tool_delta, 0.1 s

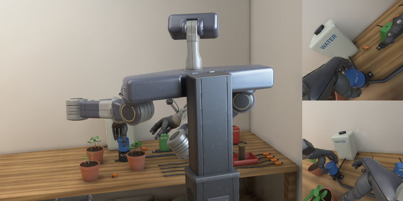R -12 615 2022, -71 69 -12, -18 0 98, 87, tips 15 -4 124, 24 98 125, 6 97 125, -10 40 66, -21 39 60. L -170 659 2050, 1 100 -10, 8 -10 -99, 64, tips 15 -8 125, 21 -86 126, 4 -86 125, -13 -86 121, -28 -88 109. Base. Camera 754, -1 21 98, 100 5 0

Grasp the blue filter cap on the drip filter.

R500500500t500500500i500500500m500500500r500500500l499500500 L500499500500504455499t500500500i500500500m500500500r500500500l500500500 B500500500
